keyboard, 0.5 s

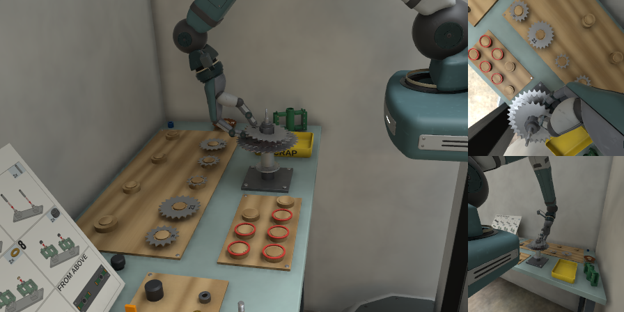R 20 392 970, 87 46 -16, -46 89 4, 8, tips 16 44 120, 24 69 126, 7 67 126. Base. Camera 533, -2 44 90, 100 5 0

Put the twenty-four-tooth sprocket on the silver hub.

> a10 f1 w2 z18 thumb -1 -5 2 index 0 -5 0 middle 0 1 -1
